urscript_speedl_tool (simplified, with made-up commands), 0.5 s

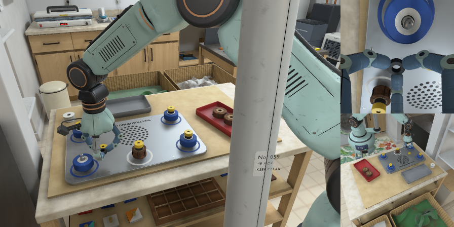R -200 466 568, 0 100 0, -8 0 100, 19, tips 0 -19 132, 14 8 132, -15 8 132. Base. Camera 524, 0 50 86, 100 0 0

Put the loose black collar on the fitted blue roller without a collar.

speedl(in_tool([0.105, -0.031, -0.039, 0.00, 0.00, 0.00]), a=5)
rq_move(248)
set_thumb([0.000, 0.000, 0.000])
set_index([0.000, 0.000, 0.000])
set_middle([0.000, 0.000, 0.000])
set_base([0.000, 0.000, 0.000])
